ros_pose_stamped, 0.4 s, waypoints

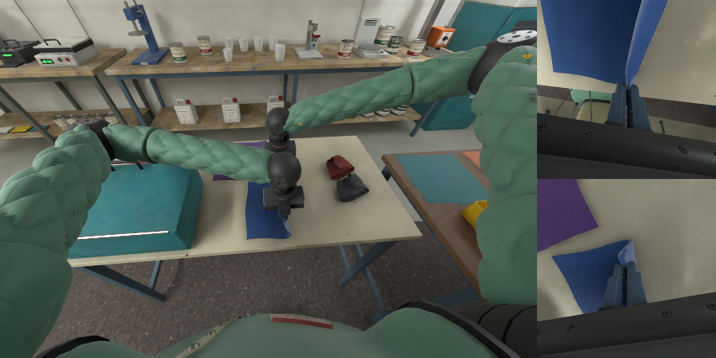R 654 -99 98, -1 -6 -100, -5 -100 6, 4. L 443 -83 99, 0 -7 -100, -5 -100 7, 4. Base. Head -5 48. Camera 136 -8 626, 66 -6 -75, -9 -100 0
right_pose: {position: {x: 0.6537, y: -0.0986, z: 0.0982}, orientation: {x: 0.999, y: -0.026, z: -0.002, w: 0.032}}
right_gripper: {position: 0.0044}
left_pose: {position: {x: 0.4432, y: -0.0829, z: 0.0987}, orientation: {x: 0.999, y: -0.026, z: -0.001, w: 0.035}}
left_gripper: {position: 0.0043}
base: {forward: 0.0000, left: 0.0000, turn_left: 0.000}
head: {pan: -0.086, tilt: 0.838}

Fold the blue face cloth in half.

right_pose: {position: {x: 0.6539, y: -0.0973, z: 0.0980}, orientation: {x: 0.999, y: -0.026, z: 0.000, w: 0.034}}
right_gripper: {position: 0.0000}
left_pose: {position: {x: 0.4433, y: -0.0824, z: 0.0988}, orientation: {x: 0.999, y: -0.026, z: -0.001, w: 0.036}}
left_gripper: {position: 0.0000}
